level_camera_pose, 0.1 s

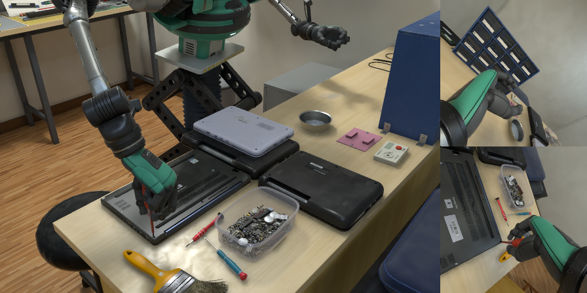R -144 496 593, -25 97 -9, 96 23 -15, 10, tips 15 32 124, 24 58 126, 6 56 125, -10 44 56, -22 42 51. L 365 377 1314, -19 2 -98, -98 3 20, 42, tips 15 -18 124, 23 -75 126, 6 -75 125, -10 -40 66, -21 -39 60. Base. Camera 584, -1 51 86, 100 2 0
R464624398475597491596523485010t500500500i500500500m500500500r500500500l500500500 L591594579481502402402503520042t500500500i500500500m500500500r500500500l500500500 B500500500

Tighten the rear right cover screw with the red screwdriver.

R464625398474597495593523470001t501517494i498493498m500495498 L591594578481502402402503520042
